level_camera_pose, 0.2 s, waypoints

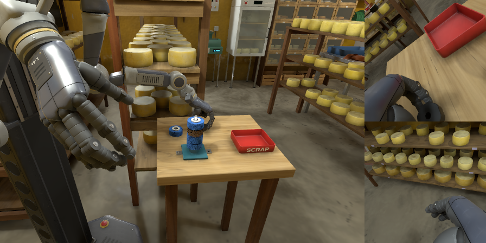R -81 152 270, 63 73 28, 16 23 -96, 96, tips 15 -12 123, 21 106 124, 4 106 125, -13 107 122, -28 104 102. L 98 463 809, 0 100 -1, -98 0 -19, 35, tips 14 -21 124, 25 -72 126, 5 -69 125, -10 -43 56, -22 -42 51. Base. Camera 485, 1 48 88, 100 -2 0
R480538318563573528516523404096t500500500i500500500m500500500r500500500l500500500 L525616452500600499402500481035t500500500i500500500m500500500r500500500l500500500 B500500500

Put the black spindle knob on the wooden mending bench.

L525616452500600499402500481020t506457482i496526492m500520492r500501500l501500500
